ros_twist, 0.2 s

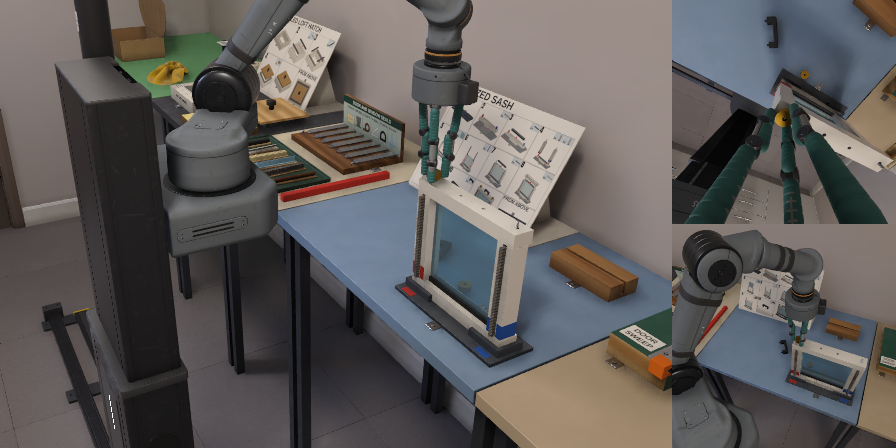R 463 -84 260, 0 0 -100, 95 -30 0, 27. Base. Camera -296 -1056 769, 44 77 -45, 87 -49 1

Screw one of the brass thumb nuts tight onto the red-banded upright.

twist: {linear: {x: -0.001, y: -0.001, z: -0.001}, angular: {x: 0.00, y: 0.00, z: -1.89}}
gripper: {position: 0.022}
cmd_vel: {linear: {x: 0.000, y: 0.000}, angular: {z: 0.00}}
